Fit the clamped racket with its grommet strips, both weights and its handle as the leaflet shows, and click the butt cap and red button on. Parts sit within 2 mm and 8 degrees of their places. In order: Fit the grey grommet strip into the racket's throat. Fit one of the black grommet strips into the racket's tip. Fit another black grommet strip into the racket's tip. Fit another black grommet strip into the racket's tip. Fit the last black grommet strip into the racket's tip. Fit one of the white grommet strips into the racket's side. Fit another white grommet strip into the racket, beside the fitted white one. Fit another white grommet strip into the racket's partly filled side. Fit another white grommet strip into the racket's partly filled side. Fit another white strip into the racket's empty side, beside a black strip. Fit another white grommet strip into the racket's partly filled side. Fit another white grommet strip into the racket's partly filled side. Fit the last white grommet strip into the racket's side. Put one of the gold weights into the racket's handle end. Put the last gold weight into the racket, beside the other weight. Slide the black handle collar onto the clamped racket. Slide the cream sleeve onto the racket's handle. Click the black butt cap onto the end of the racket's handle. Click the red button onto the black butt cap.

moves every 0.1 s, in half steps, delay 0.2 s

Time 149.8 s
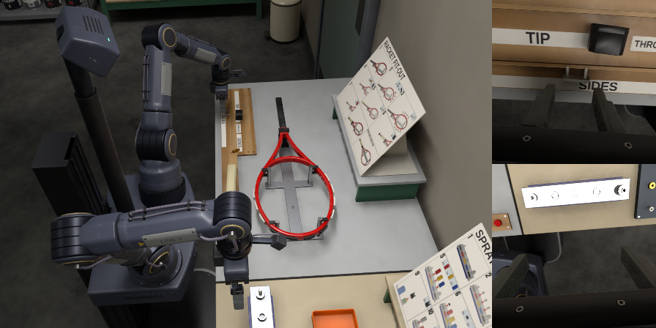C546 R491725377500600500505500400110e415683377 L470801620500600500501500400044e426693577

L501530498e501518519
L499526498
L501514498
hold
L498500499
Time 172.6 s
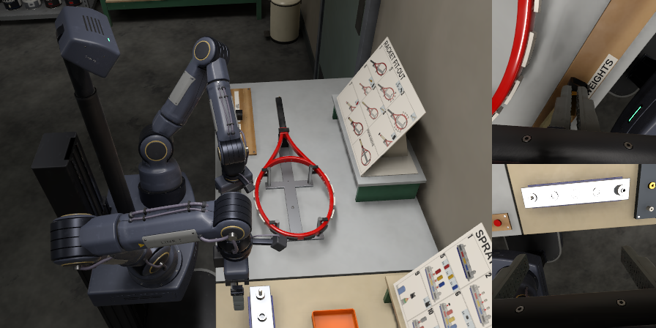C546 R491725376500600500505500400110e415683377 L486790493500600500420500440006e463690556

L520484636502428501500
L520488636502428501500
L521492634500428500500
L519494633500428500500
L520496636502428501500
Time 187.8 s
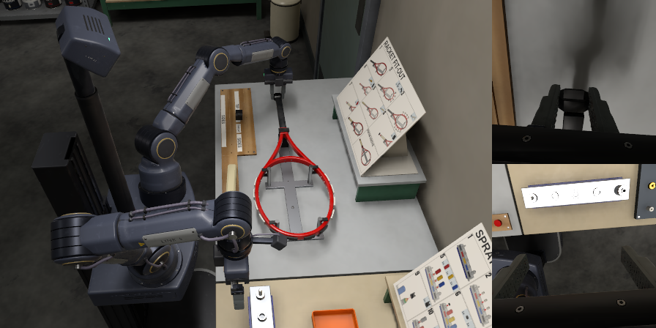C546 R491725377500600500505500400110e414683376 L526794627499600500600501505032e467716579

hold
hold
hold
L499498498
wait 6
L497498497
L498498493
L499496489
L499498487
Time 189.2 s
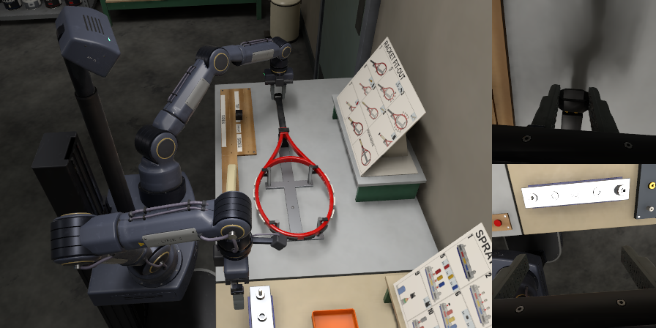C546 R491725377500600500505500400110e414683376 L526794626499600500600501505032e467715579

L499498487
L499498487
L499498487
L499496489
hold
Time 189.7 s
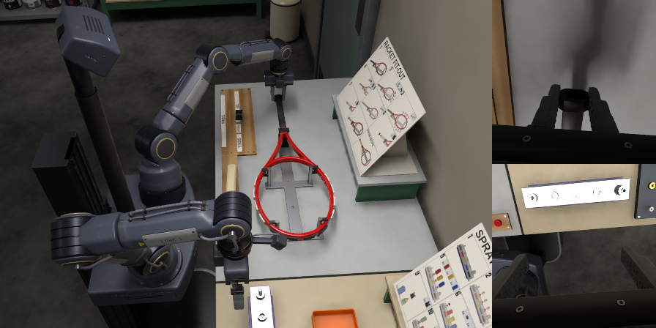C546 R491725377500600500505500400110e414683376 L527794623499600500600501505032e467713578

hold
L498498477e492488498
L501498451e488474489
L500498430
L501498418
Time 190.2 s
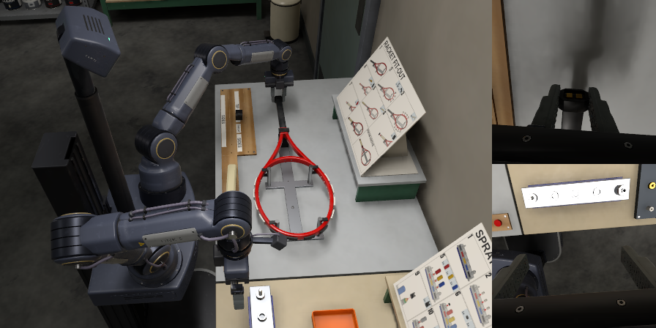C546 R491725377500600500505500400110e414683376 L527794619499600500600501505032e465710576

L502496414
L502496414
L502498412
L502498412
L501498418
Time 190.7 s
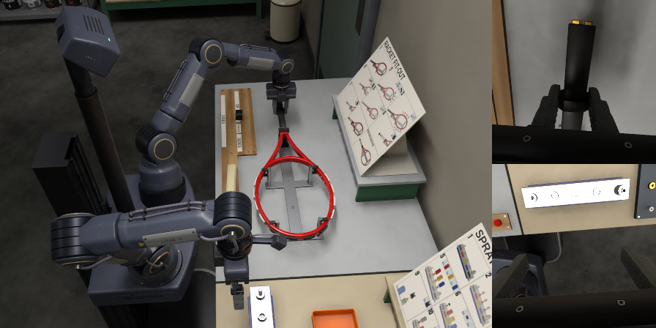C546 R491725377500600500505500400110e414683376 L528794598499600500600501505032e463700569

L501498426
L500498446
L498498467
L499498481
L498498485
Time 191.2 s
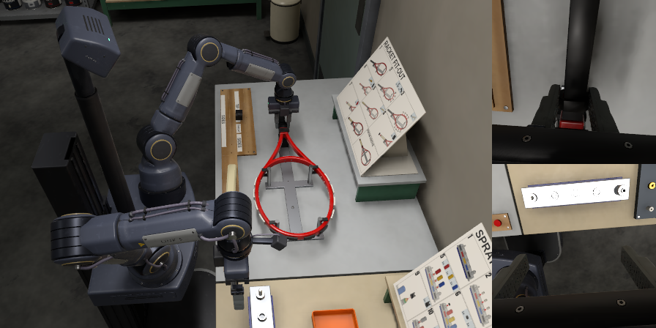C546 R491725376500600500505500400110e414683376 L529794580499600500600501505032e463695563

L499498489
hold
hold
hold
L498498499500500500500
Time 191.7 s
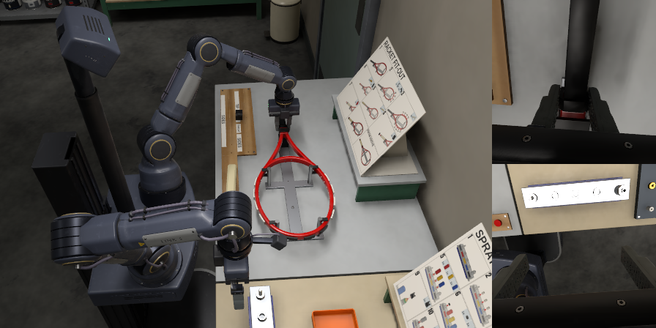C546 R491725377500600500505500400110e414683376 L529794578499600500600501505032e463695562

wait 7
L498498499500500500514
hold
hold
hold
L498494499
L499472498
L496448493
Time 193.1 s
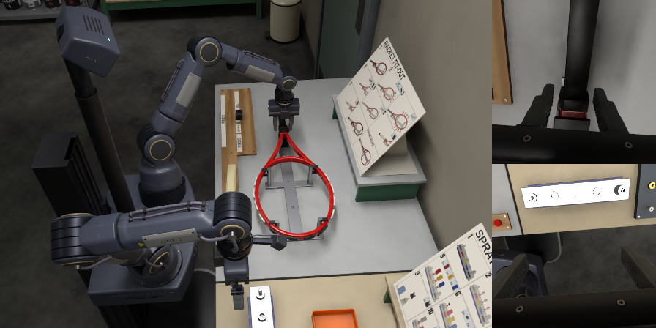C546 R491725376500600500505500400110e414683376 L529793578499600500600501505046e463695562

L485440479498502499500
L471446461
L451462433500502500500
L434476412
L423490399500502500500
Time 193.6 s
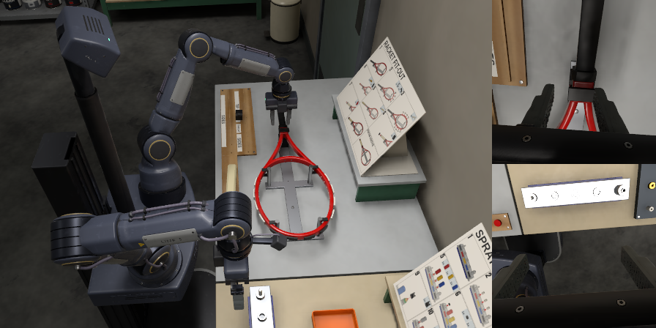C546 R491725377500600500505500400110e414683376 L523781570500600500600500504046e454687558

L423502399500504500500
L425510400
L426516402
L425522400498502499500
L425526400498504499500
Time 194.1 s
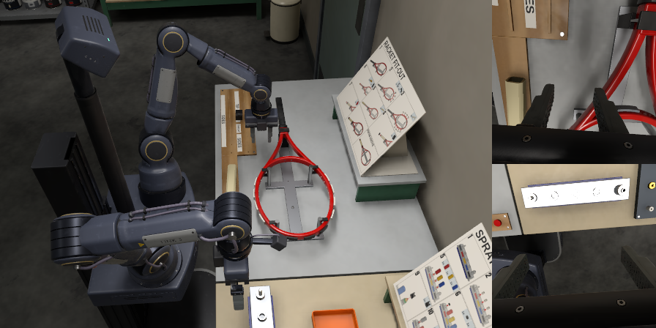C546 R491725376500600500505500400110e415683377 L504782543500600501600500502046e440678551

L426530404499504502500
L429536407499504502500
L435542415
L445544428498502499500
L463540451
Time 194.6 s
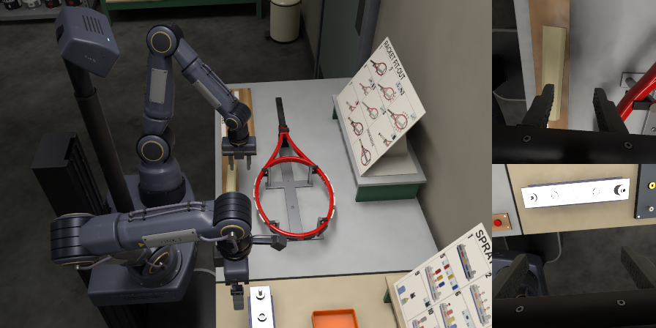C546 R491725376500600500505500400110e415683377 L485791518500600501600500499046e439677547

L478534474
L490518489
hold
hold
hold
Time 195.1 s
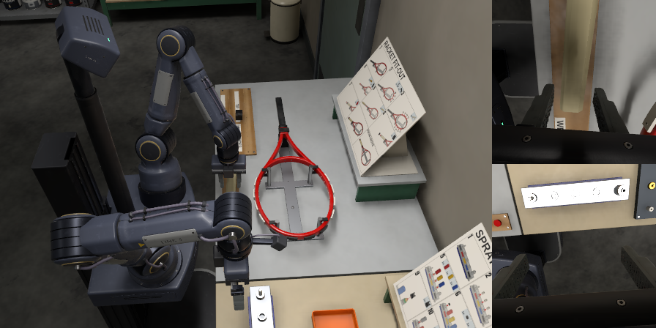C546 R491725376500600500506500400110e415683377 L480798510500600500600500498046e446677544

hold
hold
L499500504
hold
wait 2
L498522501e529510501
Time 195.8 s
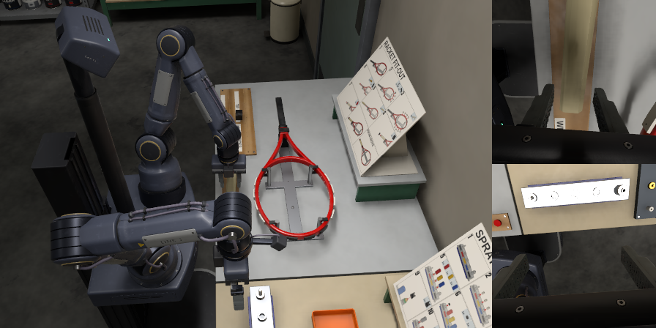C546 R491725376500600500505500400110e415683377 L480798511500600500600500498046e445677544

L498544501500502500500e551516495
L498546501
L498530501
L498516501
hold
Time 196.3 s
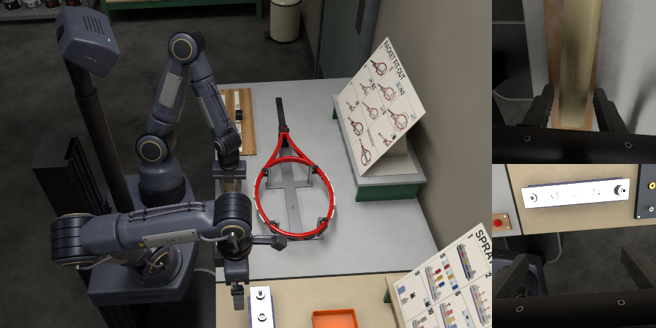C546 R491725376500600500505500400110e415683377 L480806511500600500600500497046e455680543

hold
L498498501500500500460
L498498501500500500460
L498498501500500500460
hold
L498500499500500500468
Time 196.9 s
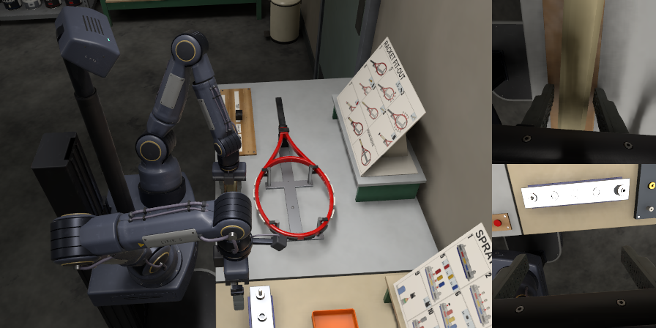C546 R491725376500600500505500400110e415683377 L480807511500600500600500497039e455681542

hold
hold
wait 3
L499476502
L500456506
L503454528
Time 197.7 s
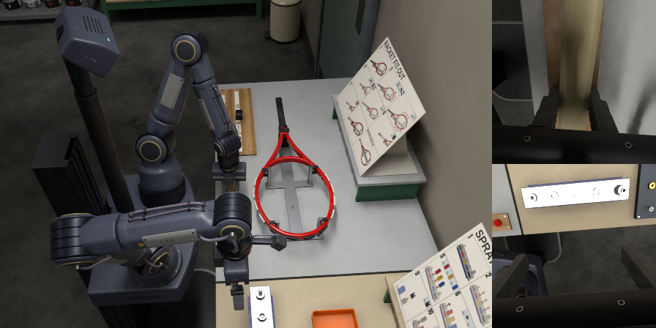C546 R491725376500600500505500400110e415683377 L480806511499600500600501497031e454680543

L510466556500498500500
L520476590
L524482614
L527486627500498500500
L528488629
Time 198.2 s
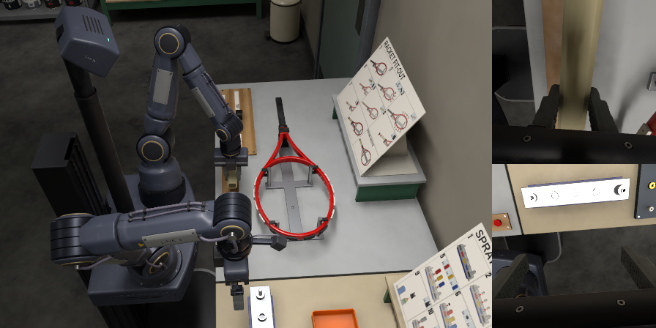C546 R491725376500600500505500400110e415683377 L483797525500600500600500498031e439678550

L530490632502498499500
L530490632502498501500
L530492630502498501500
L532494630502498501500
L532494630
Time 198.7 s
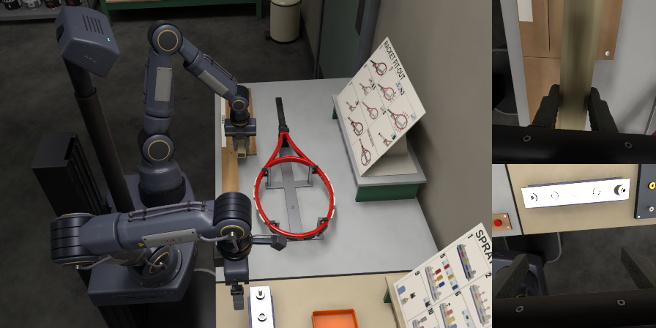C546 R491725376500600500505500400110e415683377 L491794559499600499600501500031e438680555

L531494628502498499500
L531496628e530536543
L532496628501498498500
L536496631500498500500
L537496628502498501500
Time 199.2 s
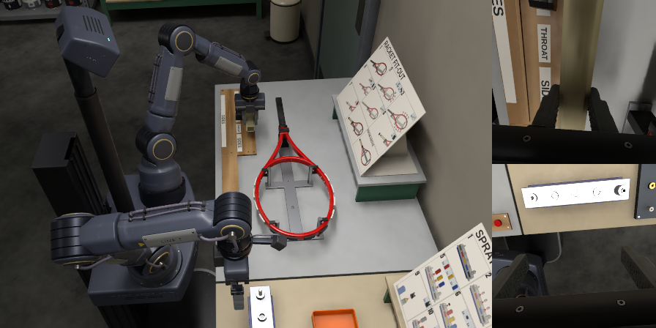C546 R491725376500600500505500400110e415683377 L500793593500600500600500502031e446688566

L537498626
L537498619502498499500
L539498605
L540498583501498498500
L550500544
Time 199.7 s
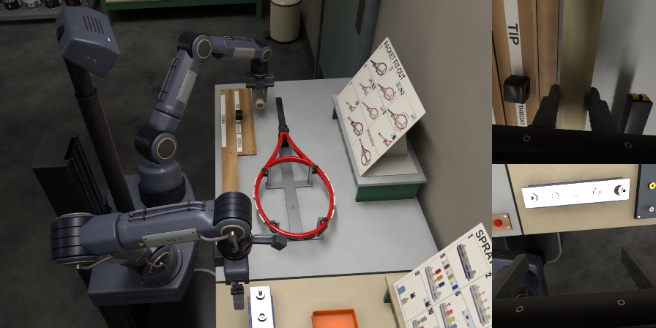C546 R491725377500600500505500400110e414683376 L510793626499600500600501504031e458706578

L560502514
L559502495
L550500490
L529500493
hold
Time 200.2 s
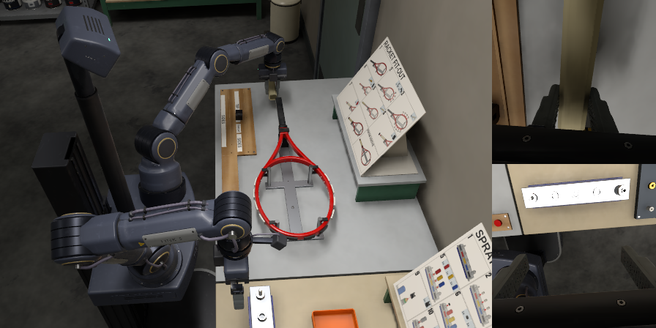C546 R491725377500600500505500400110e414683376 L524794634500600500600500504031e469721581

hold
hold
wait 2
L499496498
hold
hold
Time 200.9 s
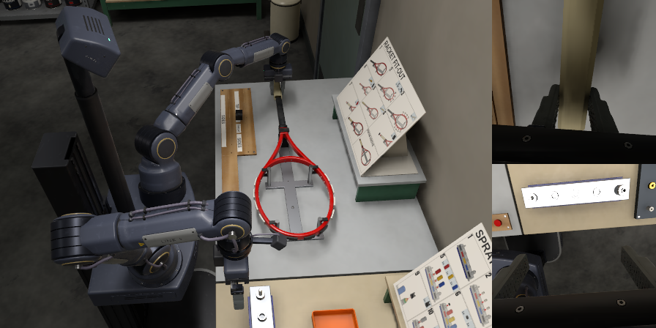C546 R491725377500600500505500400110e414683376 L526794634500600500600500504031e470722581

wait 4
L499498498502500501500
L500498494
L499498489
L499498489
L499498489
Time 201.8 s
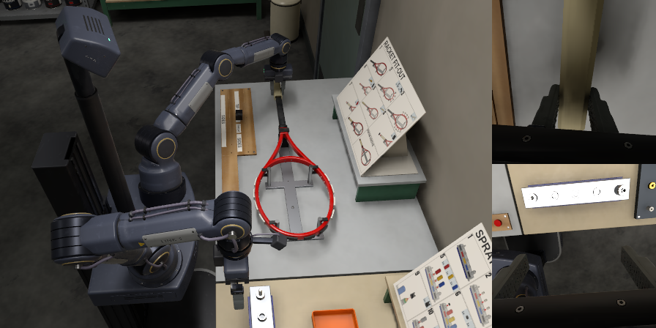C546 R491725377500600500505500400110e414683376 L526794633499600500600501504031e470720580

L499498487
L497498487
L498496491
hold
hold
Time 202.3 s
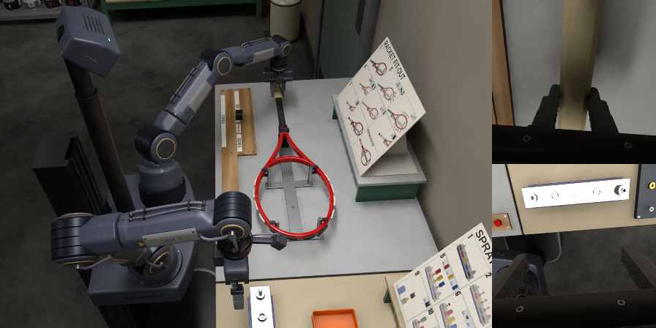C546 R491725377500600500505500400110e414683376 L526794630499600501600501505031e469718579

hold
L499498471
L501498442
L501496418
L503498410e485448471
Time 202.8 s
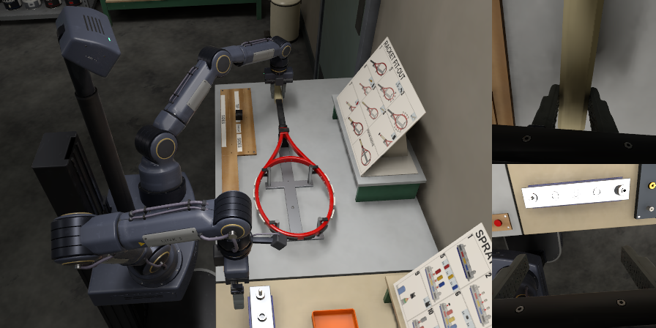C546 R491725377500600500505500400110e414683376 L527794624500600501600500504031e468713576

L503498403
L503498403
L502498407
L502498414
L500498436
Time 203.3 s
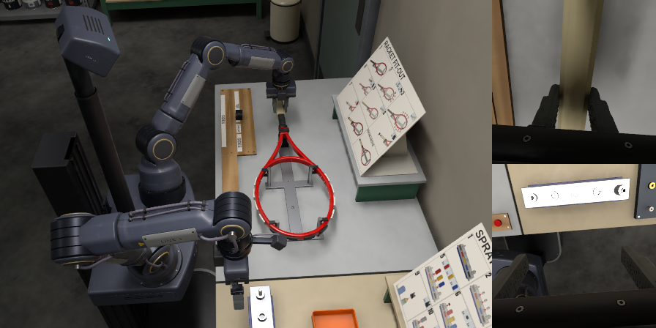C546 R491725377500600500505500400110e414683376 L528794600500600501600500504031e465700568

L500496459
L500496475
L499498481
L499498489
hold
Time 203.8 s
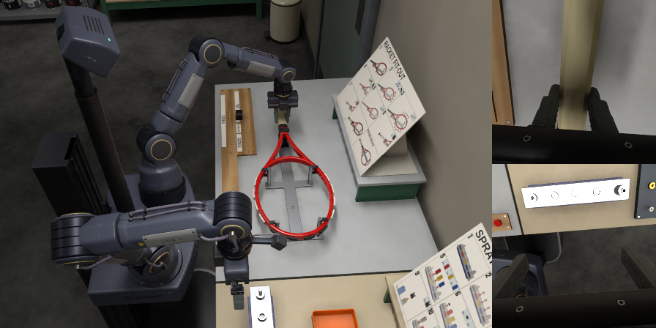C546 R491725377500600500505500400110e414683376 L528794589500600500600500504031e465697564

hold
L499498498500500500515
hold
hold
hold
L498498499
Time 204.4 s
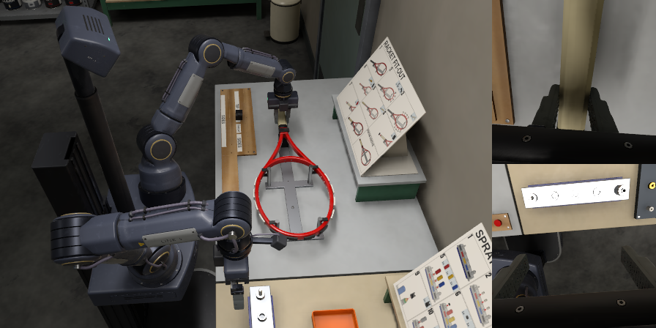C546 R491725377500600500505500400110e414683376 L528794588500600500600500505045e465697564

hold
L498486499
L498462499
L491450504500508500500
L476452514500524500500
L456466526500544500504
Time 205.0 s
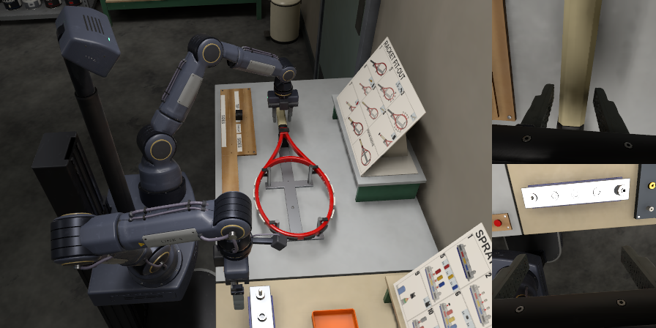C546 R491725377500600500505500400110e414683376 L528789588500600501600500504046e462694563

L439484534500560500500
L430498539500570500500
L430508539498572501500
L429514541499574502500
L432518540500574500500
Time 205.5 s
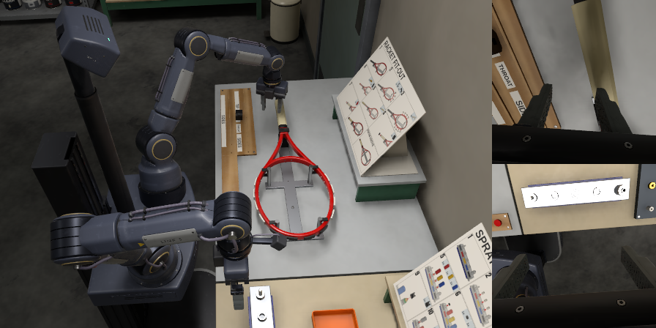C546 R491725377500600500505500400110e414683376 L515784596500600501590500457050e450690566

L432520538500572500500
L432524538500574500500
L434526539500574500500e465506522
L435528537500574500500
L444530533500566500500
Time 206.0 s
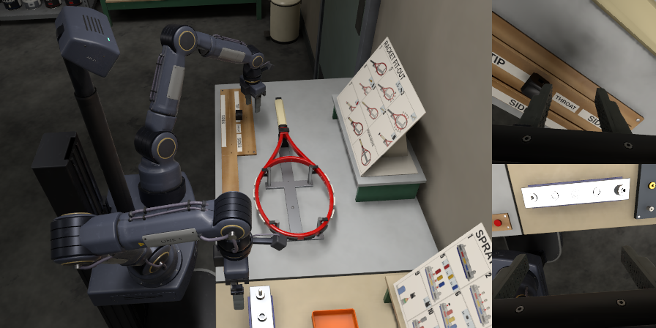C546 R491725377500600500505500400110e415683377 L497789606500600500544500410050e441689570

L457530524500554500500
L474522514500534500500
L488510505500516500500
hold
hold
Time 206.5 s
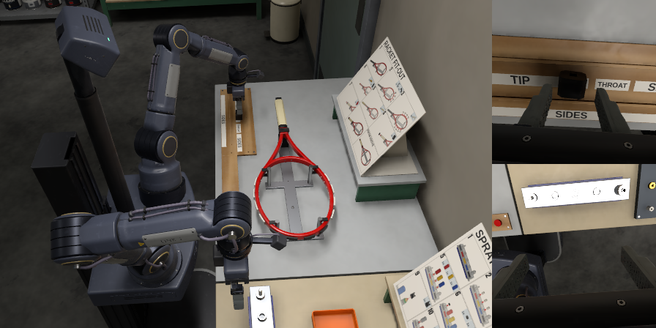C546 R491725377500600500505500400110e415683377 L486797613500600500499500400050e437691574

L498498499
L498506499
L496522499
L496532499500502500500
L498536499
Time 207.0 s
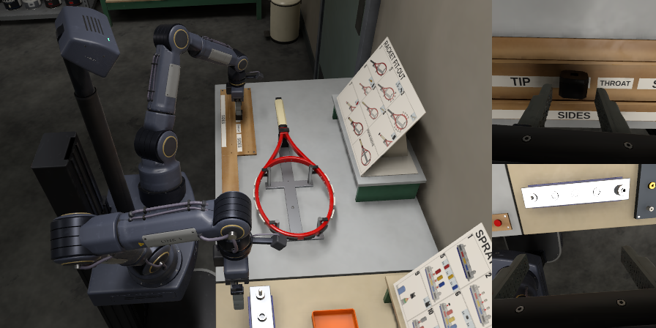C546 R491725377500600500505500400110e415683377 L486799613500600500498500400050e437692574

L500530500500500500500
L498522499
L498512499
hold
L498500499
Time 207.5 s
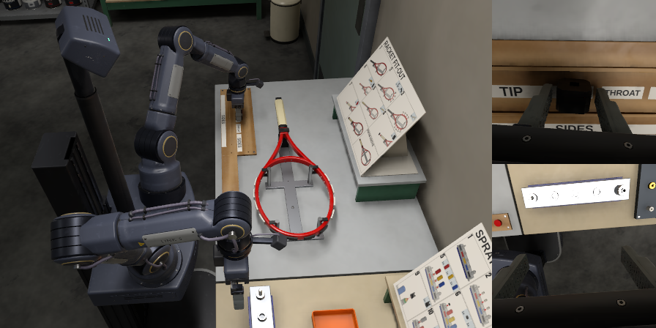C546 R491725377500600500505500400110e415683377 L486806613500600500497500400050e440695577

L498498499500500500460
L498498499500500500460
L498498499500500500460
L498498499500500500460
L498498499500500500490
L500498500500500500490
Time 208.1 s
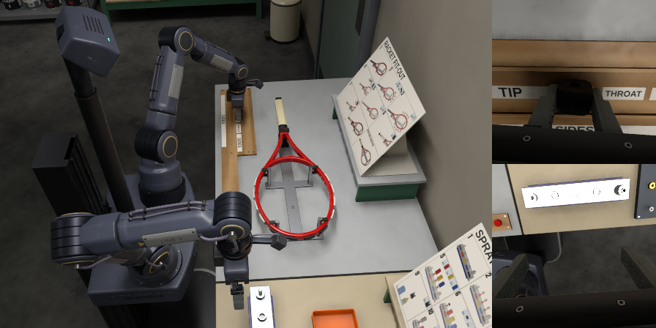C546 R491725377500600500505500400110e415683377 L486806613500600500497500400037e440695577

L501498498500500500490
hold
hold
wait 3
L498474499
L499450502501496498500
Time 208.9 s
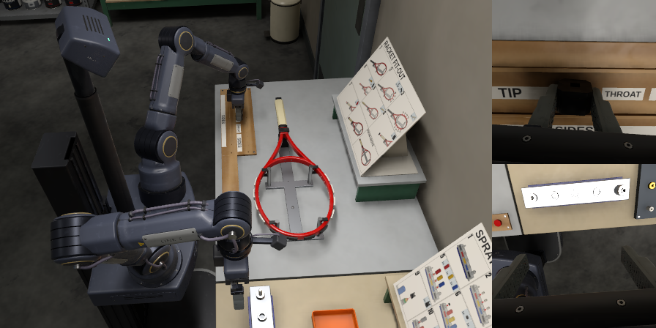C546 R491725377500600500505500400110e415683377 L486806613500600500497500400037e440695577

L510446509501476498500
L523458516500454500500
L531472523499436502500
L535480526500426500500
L537486526500420500500
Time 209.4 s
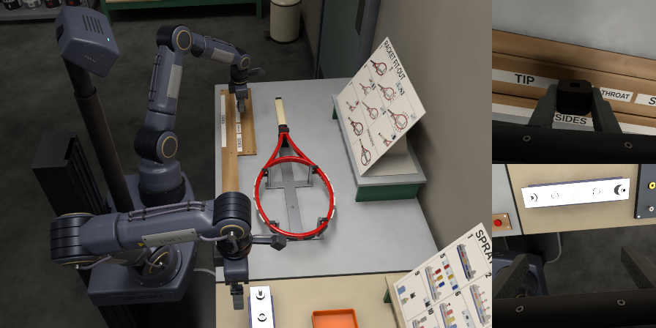C546 R491725377500600500505500400110e415683377 L490795616500600500526500404037e441693574

L539490525500420500500
L539492525500420500500
L541492525501418498500
L540494523501420498500
L540494521500422500500e535528507
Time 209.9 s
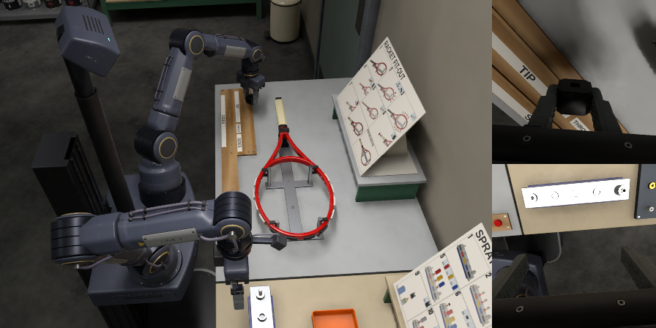C546 R491725377500600500505500400110e415683377 L501793623500600499584500446037e450698576

L542496521500424500500e535532507
L547498518500430500500
L564500508500458500500
L577502499502484501500
L570504494
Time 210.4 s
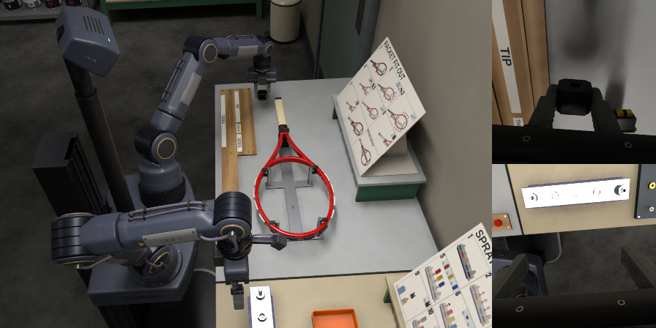C546 R491725377500600500505500400110e415683377 L514792628500600499600500504037e461707577

L556504492501500498500
L528502495
hold
hold
L498496499
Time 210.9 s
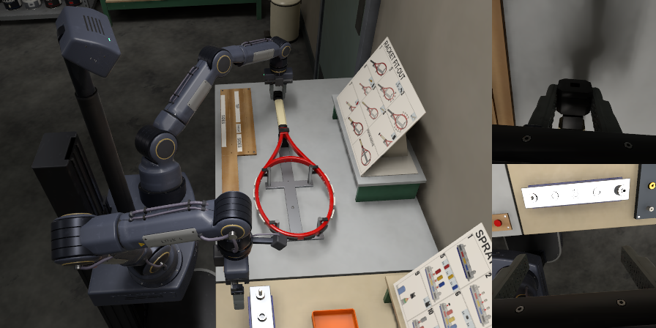C546 R491725377500600500505500400110e414683376 L526794627500600499600500505037e469715577

hold
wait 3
L499498498
L500498494
L500498492
L499498489
